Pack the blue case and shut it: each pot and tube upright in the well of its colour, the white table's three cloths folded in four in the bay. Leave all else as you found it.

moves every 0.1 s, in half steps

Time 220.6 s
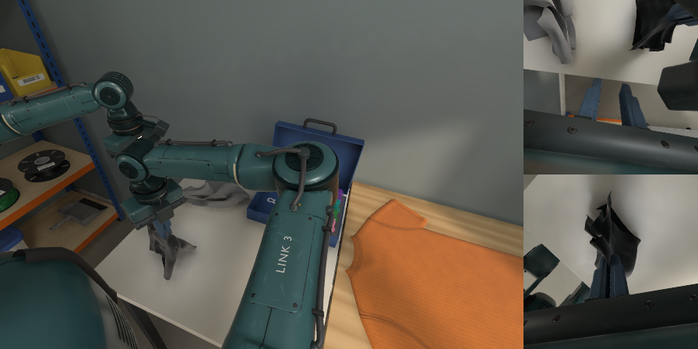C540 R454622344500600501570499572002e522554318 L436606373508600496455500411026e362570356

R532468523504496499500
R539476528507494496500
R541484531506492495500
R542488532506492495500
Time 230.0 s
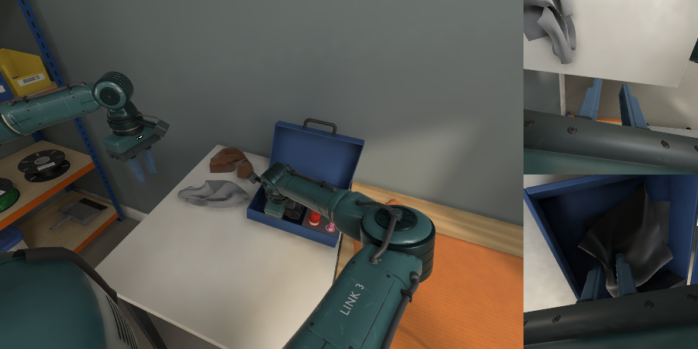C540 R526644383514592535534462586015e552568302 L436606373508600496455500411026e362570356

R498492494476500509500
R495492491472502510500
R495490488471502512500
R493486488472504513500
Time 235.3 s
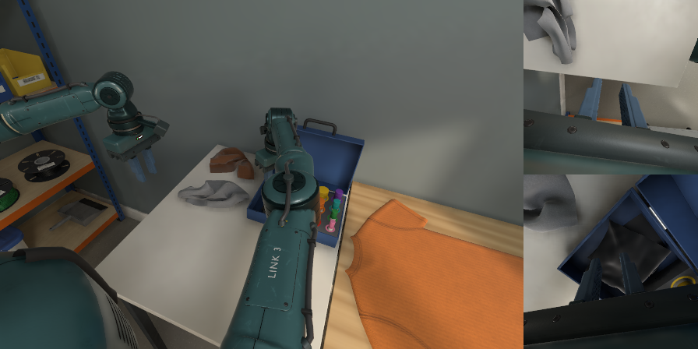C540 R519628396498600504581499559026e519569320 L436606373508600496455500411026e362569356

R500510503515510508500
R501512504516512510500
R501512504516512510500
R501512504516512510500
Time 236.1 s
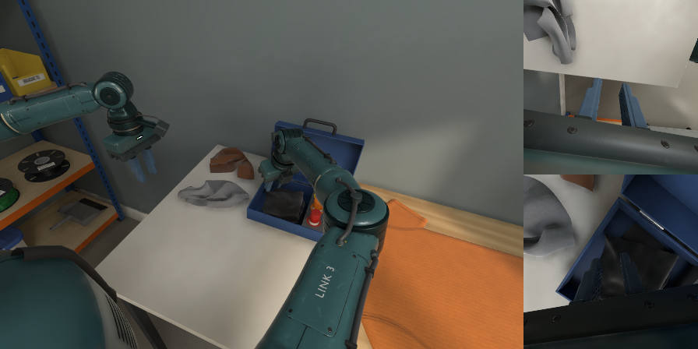C540 R519633398488595528589499545026e541569311 L436606373508600496455500411026e362569356

R501512504518512509500
R501512504516512510500
R501514504515510508500
R501516504514508507500
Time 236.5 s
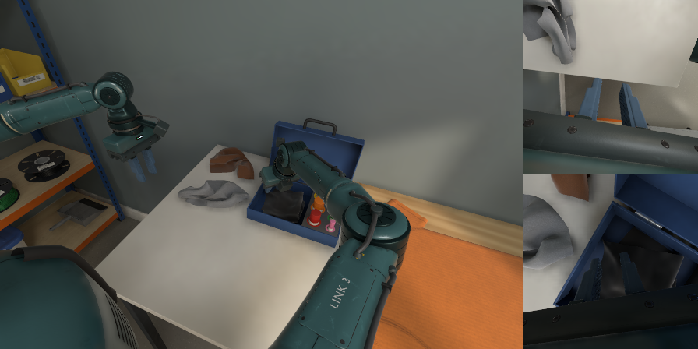C540 R519636399484590542593500536026e547571306 L436606373508600496455500411026e362569356

R499524506509506505500
R499530506
R499530506500500500500
R498526504
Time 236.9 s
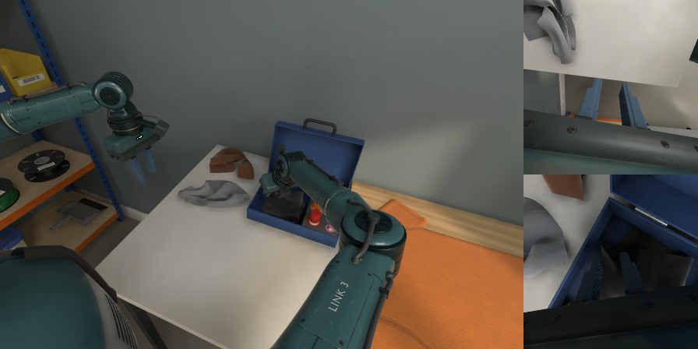C540 R519642400484588544594500535026e547575306 L436606373508600496455500411026e362569356

R498518504
R500510503
R498506501
hold
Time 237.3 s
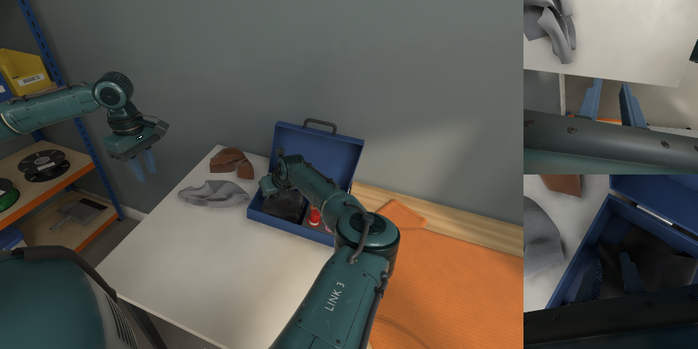C540 R519644401484588544594500535026e546576306 L436606373508600496455500411026e362569356

R500500500
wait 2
R500500500
R500502500
hold
R500502500
R500502500
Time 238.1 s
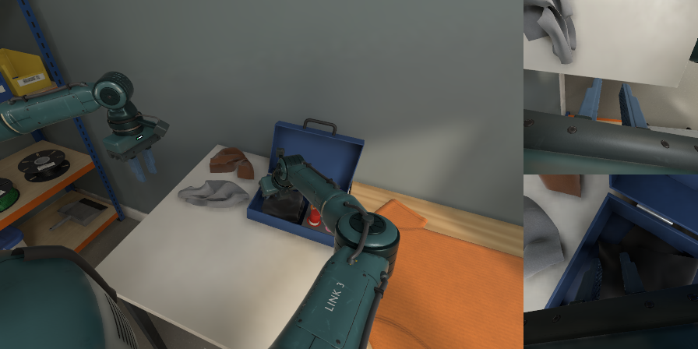C540 R519645401484588544594500535026e546577306 L436606373508600496455500411026e362569356

R500504500
R500504500
hold
R500504500
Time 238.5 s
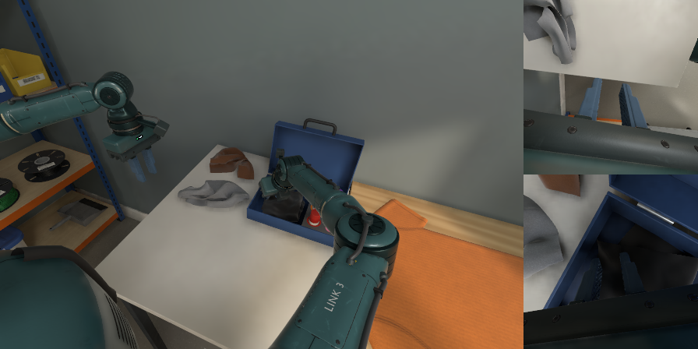C540 R519645401484588544594500535026e546577306 L436606373508600496455500411026e362569356

hold
R500504500
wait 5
R500504500500500500495
hold
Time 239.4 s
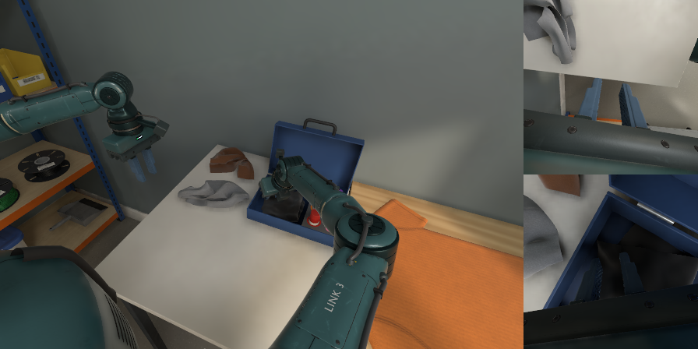C540 R519645401484588545594500535022e546577306 L436606373508600496455500411026e362569356

hold
R500502500498500501495
hold
R500504500500500500495
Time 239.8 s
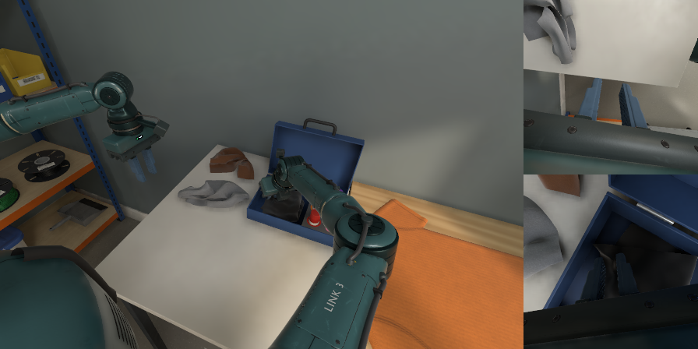C540 R519645401483588544594501535012e546577307 L436606373508600496455500411026e362569356

hold
R499504498500500500497
hold
R500502500499500498497
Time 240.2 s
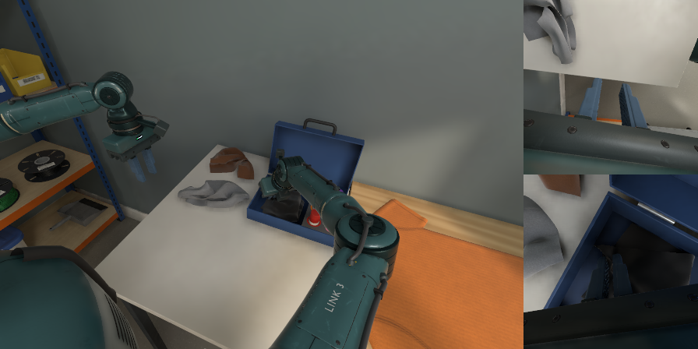C540 R519645401483588545594500535004e546577306 L436606373508600496455500411026e362569356

hold
R500504500500500500497
hold
hold
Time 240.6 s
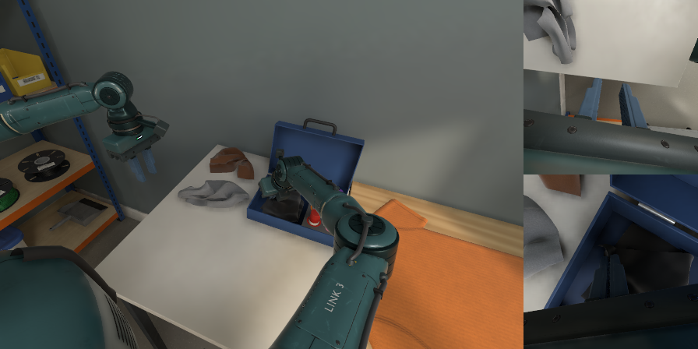C540 R519645401484588545594500535002e546577306 L436606373508600496455500411026e362569356

R502502499498500501505
hold
R501504502
hold
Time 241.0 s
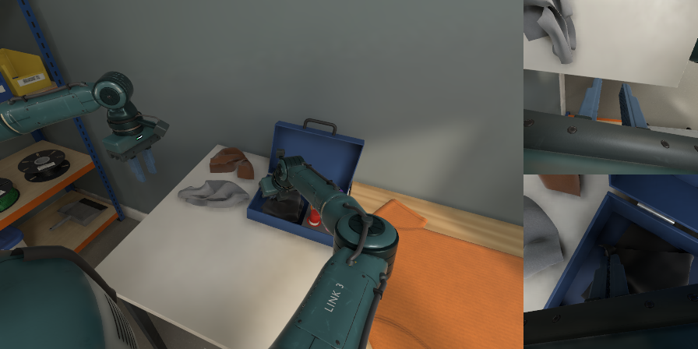C540 R519645401483588544594501535002e546577306 L436606373508600496455500411026e362569356

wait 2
R500500500
R503498500
R505492503500500497500
R509486508
R512488511
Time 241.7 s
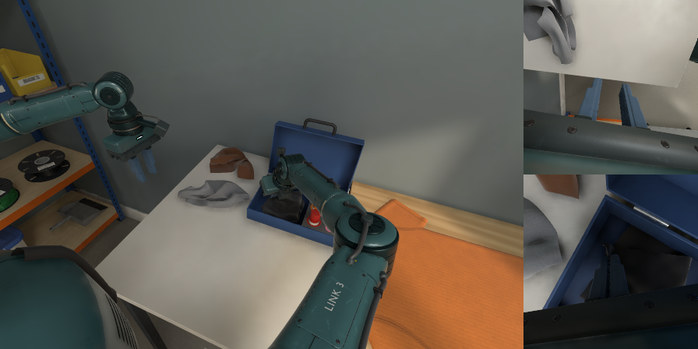C540 R520644401484588544594500535002e546577307 L436606373508600496455500411026e362569356

R516492513
R520496515
R520500515
R516506513
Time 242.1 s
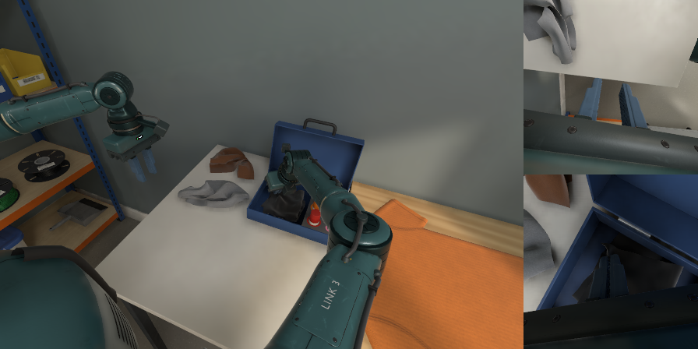C540 R524643404484588544594500535002e544578308 L436606373508600496455500411026e362569356

R513510510
R508508506
R504506505
hold
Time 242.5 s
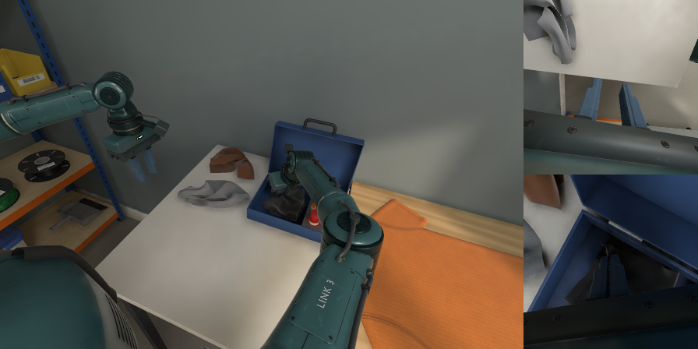C540 R526644406484588544594500535002e542579309 L436606373508600496455500411026e362569356

hold
hold
R502500499500498500520
hold
R500500500500500500500
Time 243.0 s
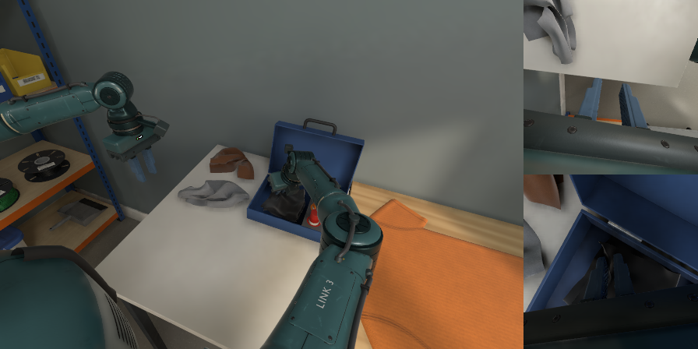C540 R526645406484588544594500535014e542580309 L436606373508600496455500411026e362569356

hold
hold
hold
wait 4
R502494499
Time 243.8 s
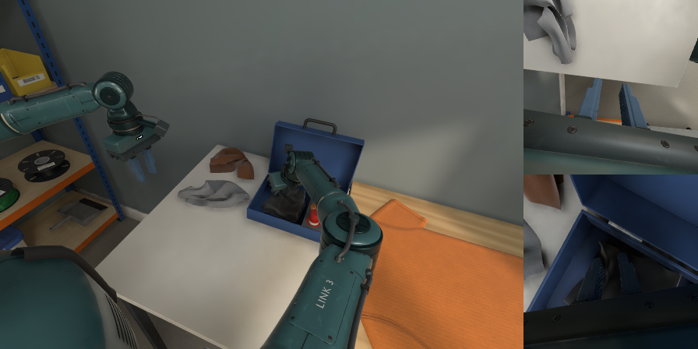C540 R526644406484588544594500535022e541579309 L436606373508600496455500411026e362569356

R502488496
R501476492
R498466488
R499458483
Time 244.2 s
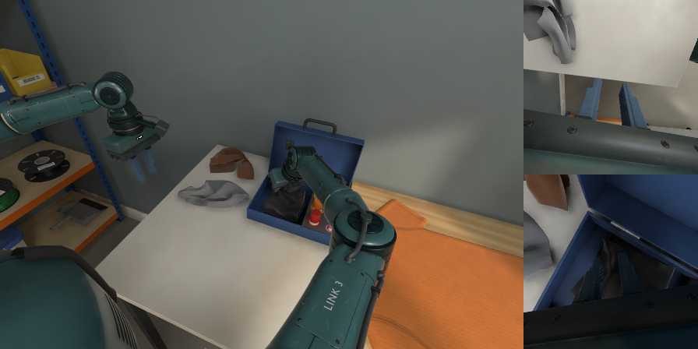C540 R526640404484588544594499535022e545577307 L436606373508600496455500411026e362569356

R496456477
R495456473
R493454472e527464480
R491456471494494499500
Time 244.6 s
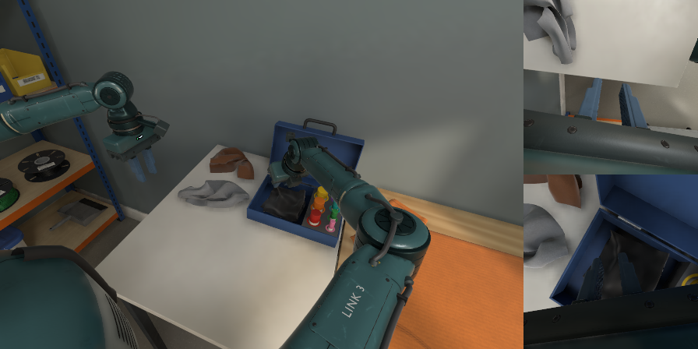C540 R525629398484588544594499535022e551570303 L436606373508600496455500411026e362569356

R490458469489486496500
R488462471488482495500
R490468475489484496500
R493478482492490496500
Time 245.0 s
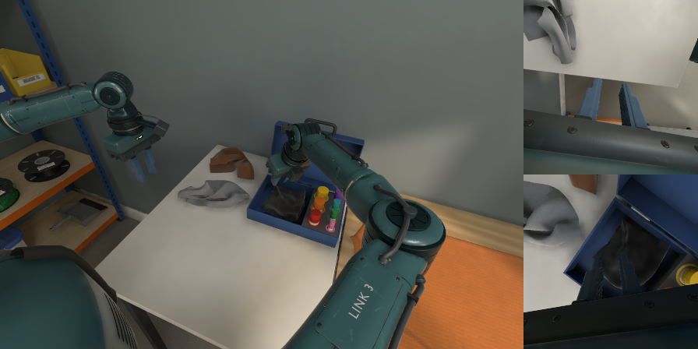C540 R523621392482592535589500546022e552565302 L436606373508600496455500411026e362569356

R495486491496494498500
R496494495
hold
hold
hold
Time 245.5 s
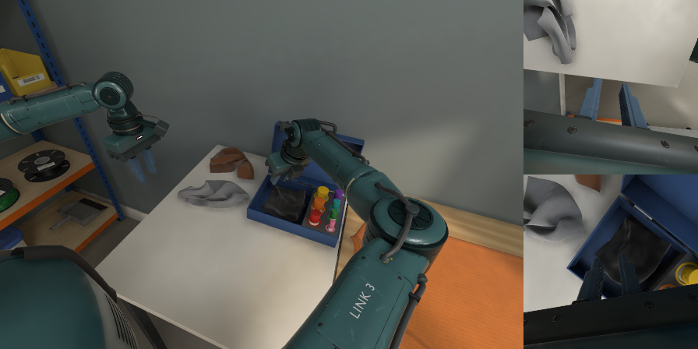C540 R522620391482593533588500547022e552564302 L436606373508600496455500411026e362569356

L504502507501502502506
L510506515500504503500
L519510529501508504500
L526516544504512505500
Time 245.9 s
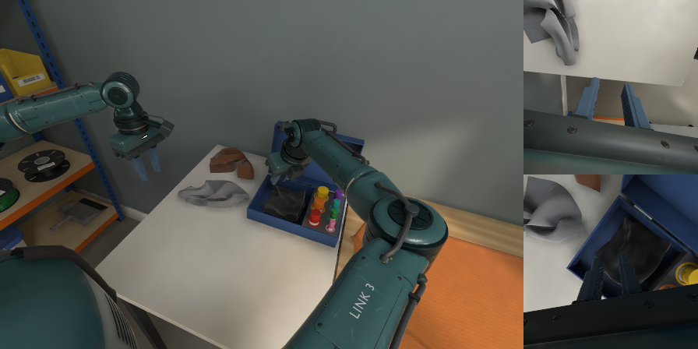C540 R522620391482593533588500547022e552564302 L438607376506600496452500412032e365569357

L535518554505516506500
L538522562505518506500
L541522565505518506500
L541522565505518506500
